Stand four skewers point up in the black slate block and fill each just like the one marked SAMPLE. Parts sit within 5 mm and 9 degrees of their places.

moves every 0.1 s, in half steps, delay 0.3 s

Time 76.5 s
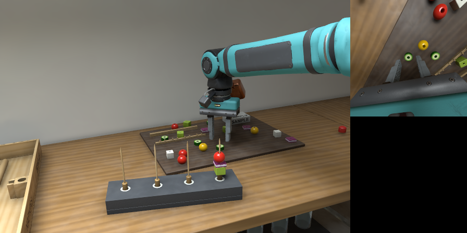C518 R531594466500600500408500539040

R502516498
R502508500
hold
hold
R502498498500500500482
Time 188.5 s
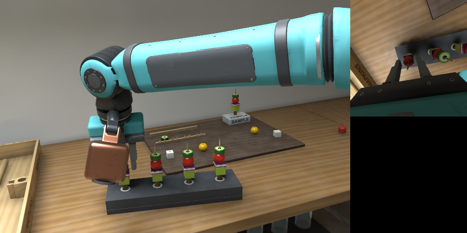C518 R467580405497598520599500512040

R533498630490500500500
R535504636491500498500
R535510638491500498500
R535516638491500498500
R535518638492500500500
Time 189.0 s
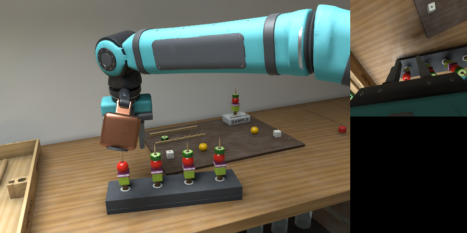C518 R472576425498599515599501512040

R535520638492500500500
R536522635492500500500
R535528636491500498500
R534530634491500498500
R532534624493500497500
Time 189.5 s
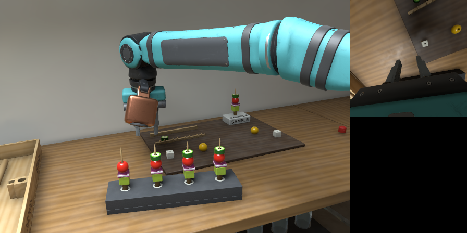C518 R479580454499600508599500512040

R530534612494500499500
R526534593496502499500
R519534574496502499500
R514532546
R510526527500500500500
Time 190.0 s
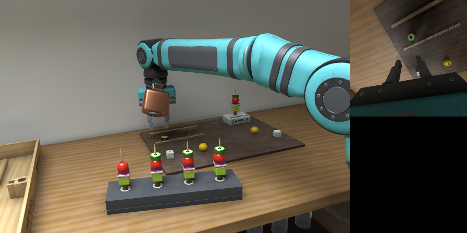C518 R485587480500600501599500512040

R506514511
hold
hold
hold
hold
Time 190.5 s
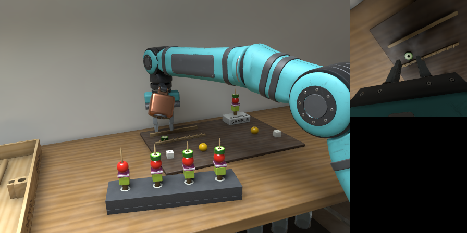C518 R487593489500600500599500512040

R502510498
R502524500
R502532500
R502532500
R502524498
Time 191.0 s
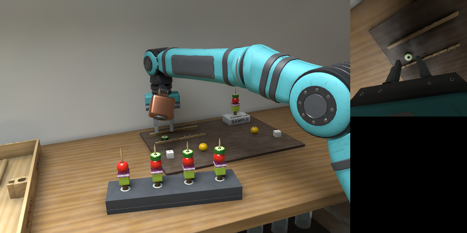C518 R487596489500600500599500512040

R502516498
R502508498
hold
hold
R502498498500500500482
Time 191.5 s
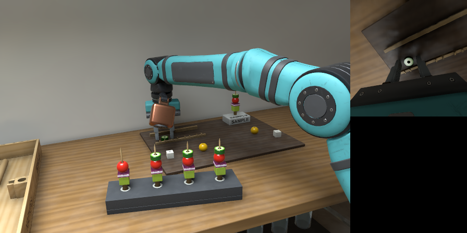C518 R487600489500600500599500512040

hold
hold
hold
hold
hold
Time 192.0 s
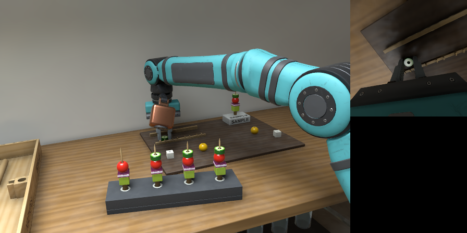C518 R487601489500600500599500512024

R501476496
R500452490
R495428468
R490418443
R484418415
R479424398
R476434386
R475440381
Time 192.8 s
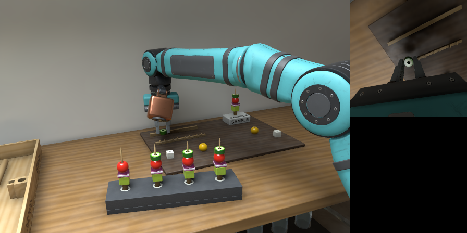C518 R485588482500600500599500512024

R474446377
R474450375
R474454375
R473456373
R473460373
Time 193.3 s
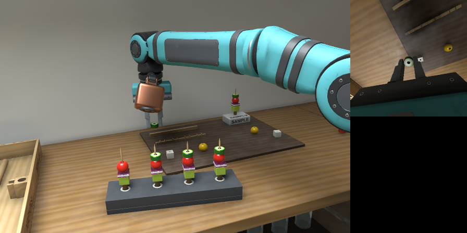C518 R480577460500600501599500511024

R473462373
R471464371
R471468373
R475472379
R477478388
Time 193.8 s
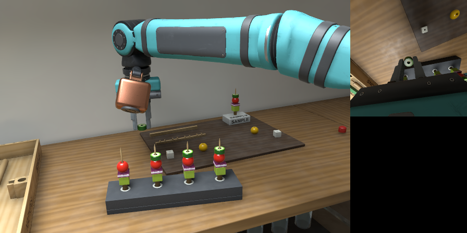C518 R474569431500600501599499511024

R482482404
R483486420
R490492441
R493494458
R497496476
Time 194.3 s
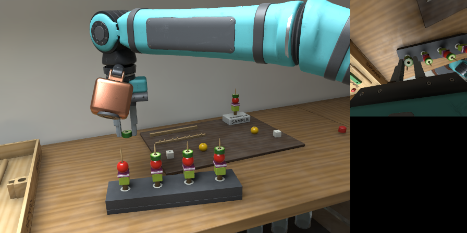C518 R468565409500600501599500511024

R500496488
hold
hold
R502506498
R502514498
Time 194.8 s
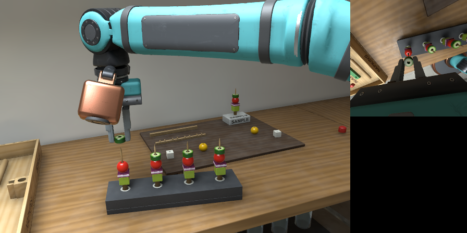C518 R467564404500600500599500512024

R502522498
R502524498
R502528498
R502530498
R502534498
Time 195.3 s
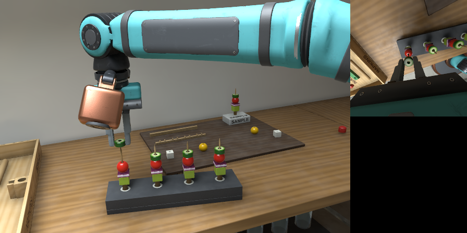C518 R467568404500600500599500512024

R504536497
R504530499
R504520499
R502510500
R502504498
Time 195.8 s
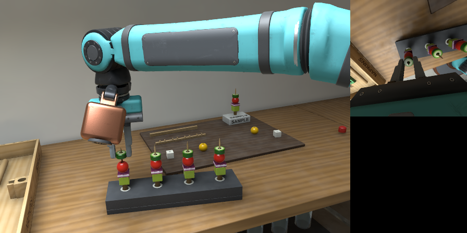C518 R467575404500600500599500512024

hold
hold
hold
R502496498500500500514
hold
hold
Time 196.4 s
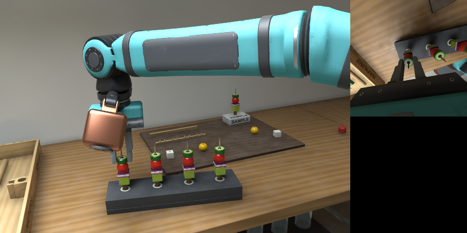C518 R467577404500600500599500512024

hold
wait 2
R505480493
R507462484
R514444460
R521436436
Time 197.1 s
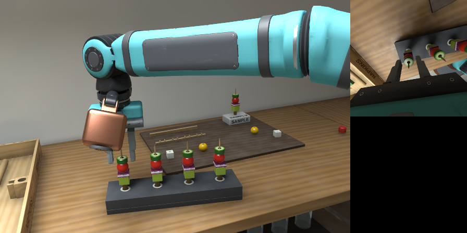C518 R467576404500600500599500512038

R529432416
R533430405
R536432400
R536436398
R534442401
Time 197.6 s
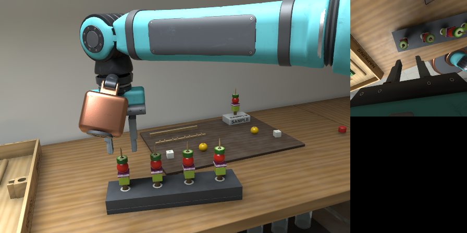C518 R471564392500600500599500512038

R532454408
R528470419
R525486433
R517502454
R511512473
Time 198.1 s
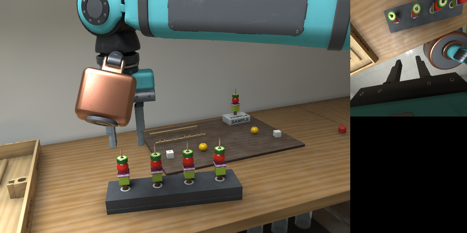C518 R478553371500600500599500512038

R505510487
hold
hold
hold
hold
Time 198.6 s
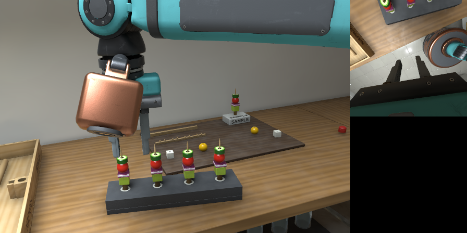C518 R480555366500600500599500512038

hold
hold
hold
hold
hold
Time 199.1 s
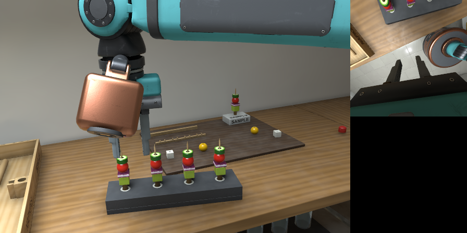C518 R480555366500600500599500512038

hold
hold
hold
hold
hold
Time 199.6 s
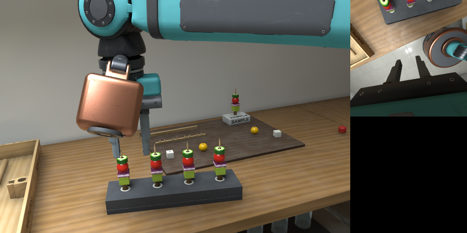C518 R480555366500600500599500512038

done
